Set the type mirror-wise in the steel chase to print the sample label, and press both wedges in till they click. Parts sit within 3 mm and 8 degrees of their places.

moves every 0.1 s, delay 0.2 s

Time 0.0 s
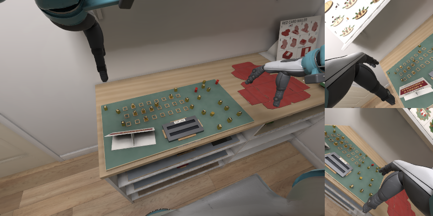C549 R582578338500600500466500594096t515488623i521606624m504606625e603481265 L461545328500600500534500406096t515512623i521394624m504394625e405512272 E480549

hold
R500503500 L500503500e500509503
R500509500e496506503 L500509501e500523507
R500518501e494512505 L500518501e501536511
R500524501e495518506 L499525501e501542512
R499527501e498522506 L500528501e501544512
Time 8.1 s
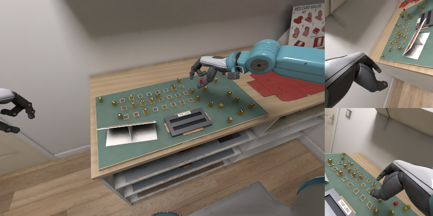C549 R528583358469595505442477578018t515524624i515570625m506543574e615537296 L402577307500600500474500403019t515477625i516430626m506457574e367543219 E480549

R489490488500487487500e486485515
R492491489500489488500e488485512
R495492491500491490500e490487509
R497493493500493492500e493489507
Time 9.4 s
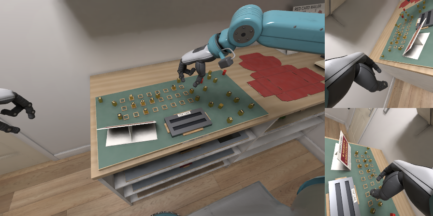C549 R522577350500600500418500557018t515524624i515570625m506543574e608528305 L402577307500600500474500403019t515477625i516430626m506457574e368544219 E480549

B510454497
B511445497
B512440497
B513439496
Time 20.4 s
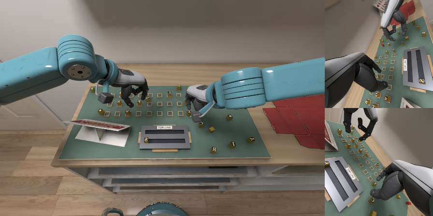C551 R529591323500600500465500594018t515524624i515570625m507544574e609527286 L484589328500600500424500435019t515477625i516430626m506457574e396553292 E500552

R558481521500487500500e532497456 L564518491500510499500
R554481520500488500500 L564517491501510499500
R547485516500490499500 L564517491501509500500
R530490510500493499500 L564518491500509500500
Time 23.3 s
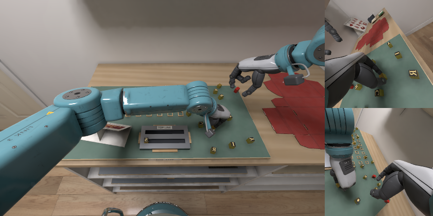C551 R562580335500600500443500582018t515524624i515570625m507544574e625527263 L545612319499600500408500460004t515467625i515439626m506456569e450561301 E500552

L442495500493468508500
L434500499494464506500m500500497
L432501498496462504500
L431500498498462502500e454503494
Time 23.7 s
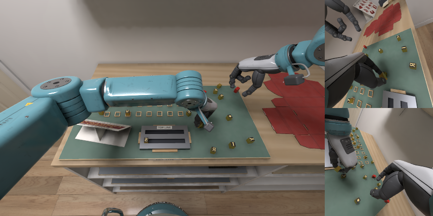C551 R562580335500600500443500582018t515524624i515570625m507544574e626527263 L525606319492599491430488430004t515467625i515440626m507456567e436559303 E500552

L432501499498463501500e455502491
L437503499498466501500e460504489
L446505498497470502500e467504489
L464508499497480501500e479505491
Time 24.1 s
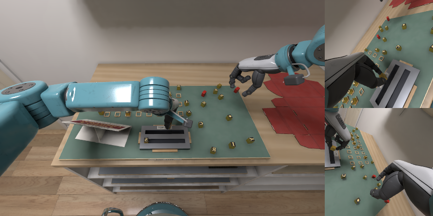C551 R562580335500600500443500582018t515524624i515570625m507544574e626527263 L497607318497599484476484404004t515467625i515440626m507456564e417561299 E500552

L482511499498490501500
L494508500
L499503500
hold
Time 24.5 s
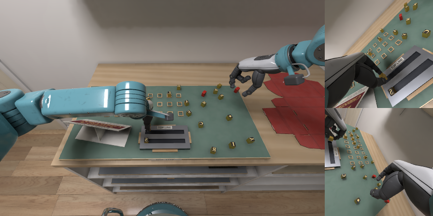C551 R562580335500600500443500582018t515524624i515570625m507544574e626527263 L484610318501598481501481402004t515467625i515440626m507456564e411563296 E500552

hold
R492506504500502500500 L498507500500499500500
R481514510500504500500 L497513500499499500500
R467525518500507500500 L496513500
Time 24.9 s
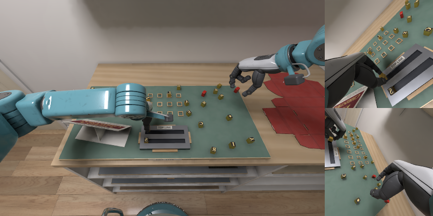C551 R561581336500600500444500583018t515524624i515570625m507544574e625527264 L484611318500598481501481402004t515467625i515440626m507456564e411563296 E500552

R455533523500510500500e467500547 L497509501
R449538526500511500500 L499505502
R448538527501512500500 L500502502501500499500
R452538525501511500500 L500501500504500499500
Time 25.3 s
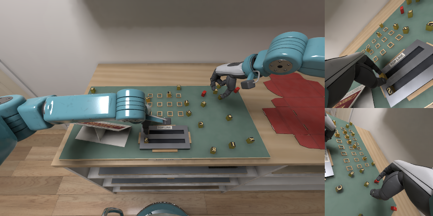C551 R544594345501600499455501589018t515524624i515570625m507544574e613528282 L483616318500598480502480402004t515467625i515440626m507456564e410565295 E500552

R458536521501509500500 L500502498508500500500
R472530514501506500500e469518521 L500503496512500500500
R486523507501504501500e482512511 L500504495514500500500
R496513503e494507503 L499503496510500500500
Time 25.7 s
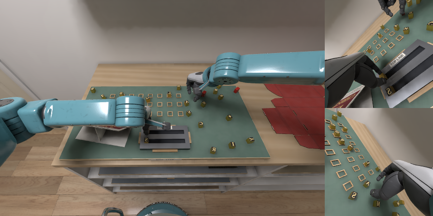C551 R527608353501600499467501594018t515524624i515570625m507544574e596536296 L483616318501600491501491400004t515467625i516440626m507456564e410567294 E500552

R499504501500500500500 L499502498t502491497i501507498m500499500
hold
hold
hold
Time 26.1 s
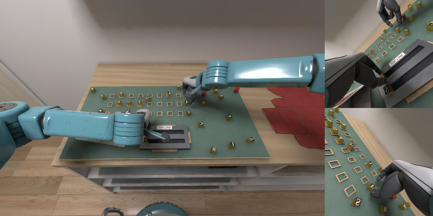C551 R526612354500600499468501595018t515524624i515570625m507544574e594538297 L483617317501600500501500400005t516467625i515440626m507455564e409568293 E500552

hold
R501510500t501503500i500497500 L499501500499499501500t501493499i501505499
R501519501501500501500t501505500i500495500 Lt500498500i500502500
R500518501i500495500 Lt500501500i500499500
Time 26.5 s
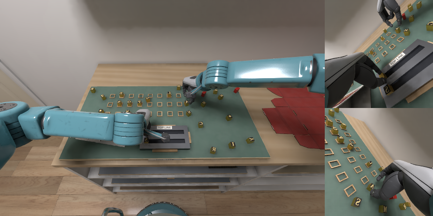C551 R526613354500600500468501595018t515524624i515570625m507544574e594539297 L483617317501600500502500400005t516467625i516440626m507455564e409568293 E500552

R500511501t500504500i500495500 L500501500500500500500
Rt500504500i500495500 L500500500t500501500i499497500
R500502500i500495500 L500496500t500502500i499497500
Rt500504500i501494500 L500484500t500504500i499495500
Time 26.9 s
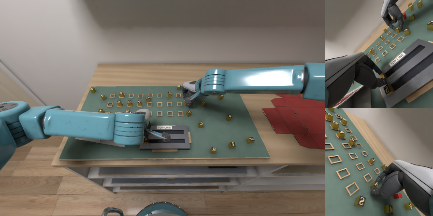C551 R526618354500600500468500595009t515530624i515563626m507544574e593543297 L483617317500600500502500400007t516469625i516439626m507455564e409568293 E500552

Rt500504500i501494500 L499473501m500500501
Rt500501499i500497499 L492466504t500501500i500498500m500501505e492480506
R500498500t500505498i500494497m500500498 L482465509500501500500m500500504
R500488500t501506498i501494497m500500497 L464477517500502500500m500501506
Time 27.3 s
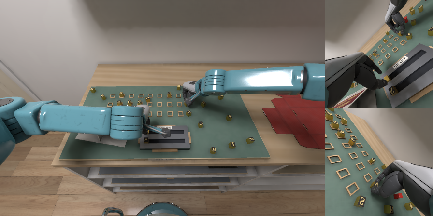C551 R526618354500600500468499595006t515531625i516560626m507544574e593543297 L481607318501600500502500400013t516473625i515434626m507456566e408563295 E500552

R498477499500501500500t500508498i501494498 L449491524500503500500t499499499m500500505
R492472490499502499500m500500497 L441498528500503500500m500501504
R484475480498504499500m500500497e494483504 L439500529500503500500m499500502e453483464
R472485467496506499500t501507499m500500497e485488508 L438500530500503501500m499500502e460482465
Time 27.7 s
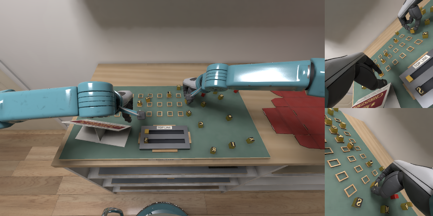C551 R525611353500600500469500595005t515532624i516560625m507544571e594539297 L463601327500600500498500400011t515471624i515434626m507457572e390556286 E500552

R464495457494509499500e475496512 L439501529e468485467
R459499451494510498500i501493498m500500497e467501514 L447507525500502500500
R459500450494510498500e462502514 L458515520500502500500
R459501450494510499500e458505512 L475524512
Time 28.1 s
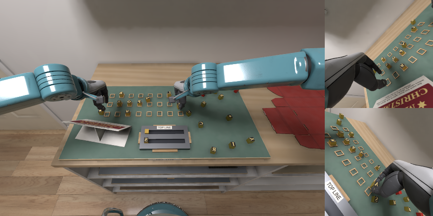C551 R511606336501600493481507598005t515532624i516560625m507544568e585536301 L438602339500600499495499400011t515471624i515434626m506457574e376549272 E500552

R460501452494510499500m500500498e455506510 L490528505
R463502455494509500500e455507507 L498520500
R468503461494508500500e459509504
R479506474e473508502 L501501500
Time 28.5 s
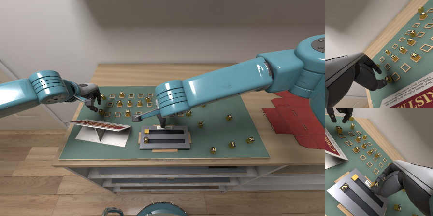C551 R494607315501599485495515599005t515532625i516560625m507544565e567538306 L431612342500600499494499400011t515471624i515434626m506457574e375552270 E500552

R490508487498502500500
R497506496
hold
hold
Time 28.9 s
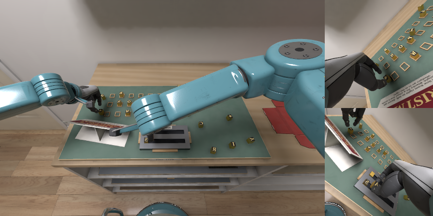C551 R488609308500598481500519598005t515532625i516560625m507544565e559541306 L431611342500600499494499400011t515471624i515434626m506457574e375552270 E500552

hold
R499508502499501500500 Lt500505500i500496499
R498514502498502500500
R498514501498501500500 Li500496500
R498509501
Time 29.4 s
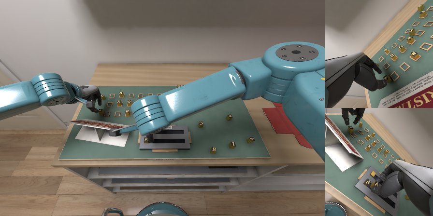C551 R488612308500598480501520598005t515532625i516560625m507544565e558543306 L431611342500600499494499400016t515475624i515432625m506457574e375552270 E500552

R499504502
R499502502
R500502500504500501500
R500503498509500501500
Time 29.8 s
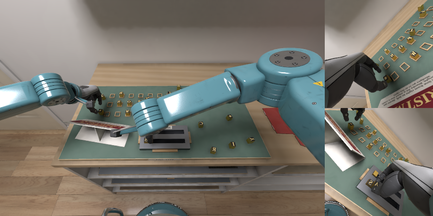C551 R487615309500598479501521598005t515532625i516559625m507544565e558545306 L431611342500600499494499400018t515476624i515429626m506457574e375552270 E500552

R500504496513500500500
R500504495514500499500
R499503496509500500500
R499502498
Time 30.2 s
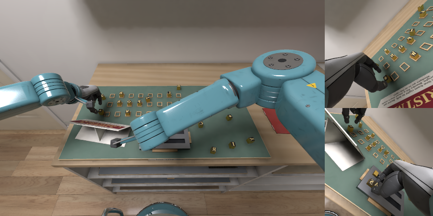C551 R487616308500600495501505600005t515532625i516559625m507544565e555546305 L431611342500600499494499400018t515476624i515429626m506457574e375552270 E500552

R499501500e497497500
hold
R499501500500500500500
hold
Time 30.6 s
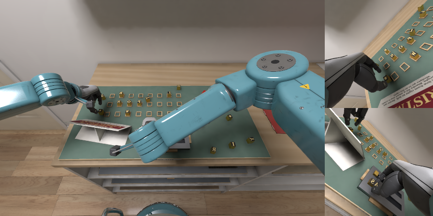C551 R487617308499600498501502600005t515532625i516559625m507544565e553545305 L431611342500600499494499400018t515476624i515429626m506457574e375552270 E500552

hold
Ri501495499
hold
hold
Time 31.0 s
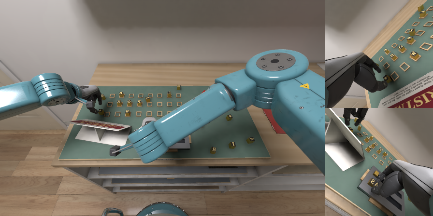C551 R487617308499600498501502600005t515532625i516559625m507544565e553545305 L431612342500600499494499400018t515476624i515429626m506457574e375552270 E500552

hold
hold
hold
hold
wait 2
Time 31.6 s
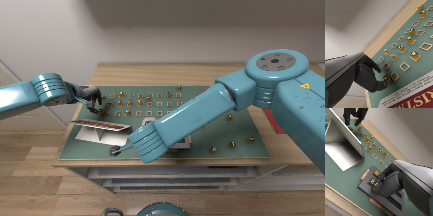C551 R487617308499600498501502600005t515532625i516560626m507544565e553545305 L431611342500600499494499400018t515476624i515429626m506457574e375552270 E500552

Rt501505499i500496499 L500509500501501500500t501497500i500504500
R500501500500500501500t500501500i500499500 L501517500t501496500i500505500
Rt500499500i500501500 L501517500t500496500i499506500
R500501500499500499500t500499500i500502500 L500511500t500496501i500506500
R500499500t500498500i500503500 L499505500i500506500
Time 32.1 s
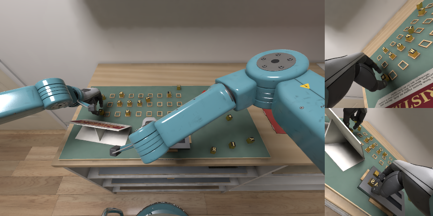C551 R487617308498600499501501600006t515531625i516560626m507544564e554546305 L432617342500600500493500400013t515473624i515434626m506457574e375554270 E500552

R500496500t500498500i499503500 L499502500t500496500i501506500
R500489500t500494500i499508500m500500502 Lt500494500i501506500
R502482501500499500500t500494500i500508500 Lt500494500i501506500
R509479507500495499500m499499507 Lt500496498i500504498
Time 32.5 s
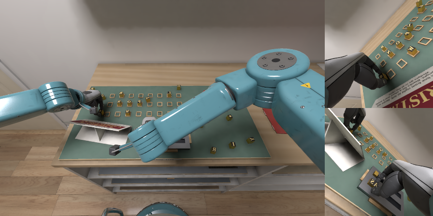C551 R487614308499600498501502600012t515528625i515564626m507544565e553544306 L431618342500600500493500400006t515469625i516440626m506457574e375555270 E500552

R519480516500490498500 L500498500t501493497i501508497m500500497
R532488528500484496500i500501500m500500506e544477498 L501489500i501507497
R542496536499478494500m500500502e556477493 L503477501t500491498i501508498m500500497
R547500539498475493500m500500502e559480488 L511473502499500500500m500500497
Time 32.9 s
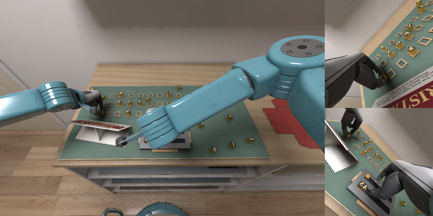C551 R495607314503600498487502599019t515523625i516571626m506543572e565537306 L431616342500600500493500400005t515469624i516441626m506456572e375554270 E500552

R548500540497475493500e553482485 L523475502498499500500
R548500541495476491500 L539485502497499500500t501491498m500500497
R548500542494476490500m500500501 L550495500496499500500
R547500541497475491500 L556499495495498500500i501509497m501500497e536507536
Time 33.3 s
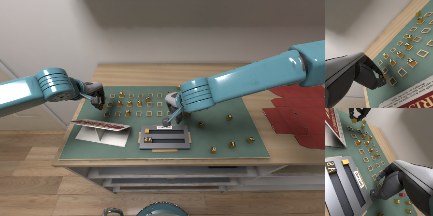C551 R515607331515599496454510588019t515523625i516571626m506543573e587529300 L441607342500600498494498400005t515468625i516441626m506456569e379552276 E500552

R547500539501474493500 L556500490495498500500e538505533
R547500537506474497500 L553500483495498500500m500500497
R547500536509474501500 L549500478495498500500
R544501533509476503500 L543500475496499500500
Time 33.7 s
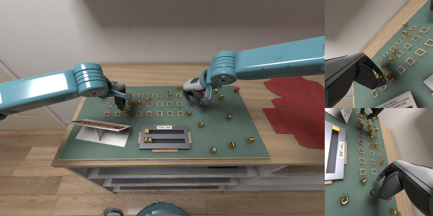C551 R535607348524597504427516566019t515523625i515571626m506543574e597526294 L464607338500600491497491400005t515468625i516441626m507456566e395556290 E500552

R539500530509478503500 L536500475496499500500
R536500528508479503500e517532489 L532501474496499500500
R538502529507479503500e511542491 L530501471496499500500e526505511
R537507527506480503500 L527503470496499500500e524505508
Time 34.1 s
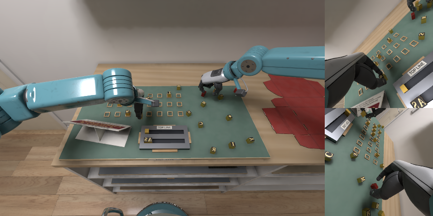C551 R552607362515596522409505541019t515523625i515571626m506543574e606535289 L480607327500599485499485401005t515468625i516441626m506456565e407559296 E500552

R525511518504486502500 L518506479498499500500
R510513509503493500500 L508509490499499500500
R502509503501497499500 L501506497
L500502499
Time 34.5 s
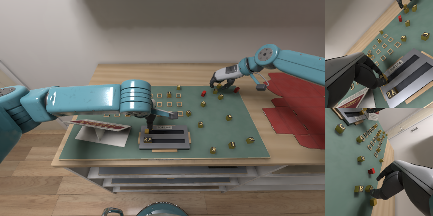C551 R563611370507595530402500522019t515523625i515571626m506543574e606547288 L488609318500598482500482402005t515468625i516441626m506456565e414562298 E500552

R501500500500500500500
L500500500
R500500500 L500502501
L498508502501499500500
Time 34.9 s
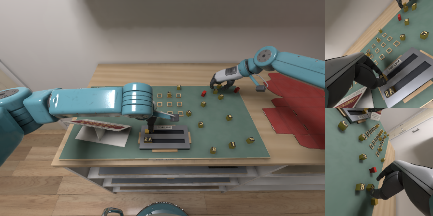C551 R563612370507595530402500521019t515523625i515571626m506543574e605547288 L488610318500598481500481402005t515468625i516441626m506456565e415562298 E500552

L497513501501498500500
L497512501
L499508501
L500504502501500500500
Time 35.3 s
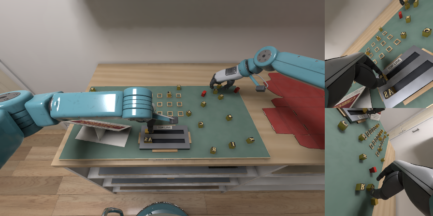C551 R563612370507595530402500521019t515523625i515571626m506543574e605547288 L487614318500598482502482402005t515468625i516441626m506456565e414564297 E500552

L500502502502500500500t502491498
L500502500505500500500
L499503497509500500500
L499504496513500500500
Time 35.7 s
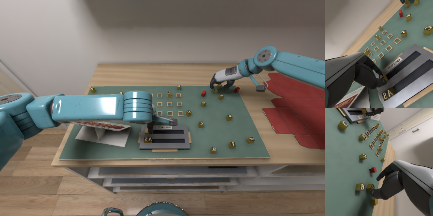C551 R563612370507595530402500521019t515523625i515571626m506543574e605547289 L487615319500599487502487401005t515469625i516442626m506456565e414565296 E500552

L499505495513500500500
L499503497508500500500
L499502499503500500500
hold
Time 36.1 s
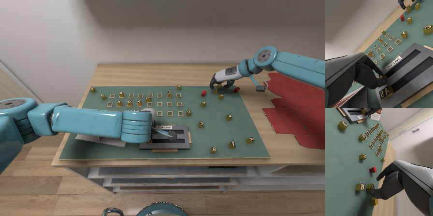C551 R563612370507595530402500521019t515523625i515571626m506543574e605547289 L487617318501600501502501400005t516469625i516442626m506456565e413568295 E500552

hold
hold
hold
hold
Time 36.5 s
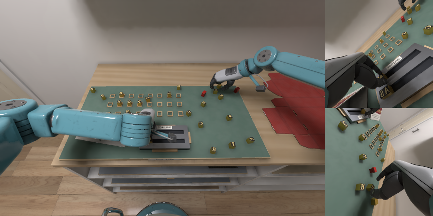C551 R563612370507595530402500521019t515523625i515571626m506543574e605547289 L487617318501600502502502400005t516469625i516442626m506456565e413568295 E500552

R501509504t500507500i500494500 L499501500500500501500t501495499i501504499
R501518508 Lt499500500i500501500
R500518508t500507500i500494500 Lt500501500i500499500
R500511505t500506500i500494500 Lt500502500i500499500
R500505502501500500500t500506500i500494500 L500500500500500499500t500503500i500498500
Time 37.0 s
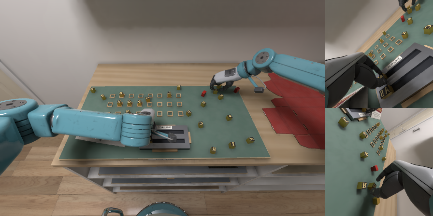C551 R563616372507595530402500521011t515529625i516566626m506543574e602551290 L486617318500600502502502400006t516469625i516441626m506456565e413568295 E500552

Rt500506499i500493499 L500497500t500503500i500497500e499495502
Rt500503499i500497499 L500489500t499505499i499494499m500500502
Rt501507498i501494498m500500498 L500481502500501500500t499501499i499496499
Rt501508497i501492497m500500497 L499479509499507501500t499499500m500501507
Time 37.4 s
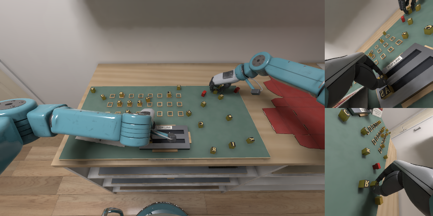C551 R563618373507595531402500521004t515533625i515561626m506543574e601552291 L486616318501600502502502400010t516472625i516438626m506456565e413566296 E500552

R501498500i501492498m500500497 L497481518498514501500
R500488500m500500497 L496489531496524501500m500500505
R498476499m500500497 L495496541494532501500t500499500m500500502
R490472493500505499500 L494499546492536503500m500500502
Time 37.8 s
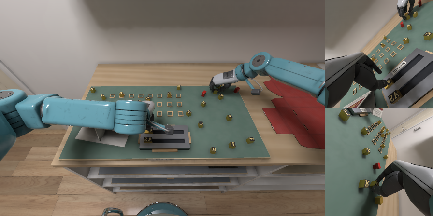C551 R563618373507595531402500521004t515533624i515561626m506543571e602551290 L486608323500600500488500401012t515472625i515434625m506457571e408559296 E500552

R482475485499510497500m500500497e513469495 L494499547492536504500m500500502
R475485478498514495500e508463498 L496499541496532501500
R471494475497516494500m500500497e499463502 L496499534501527498500m500499501
R467500473496517494500e492473506 L495500530504524497500
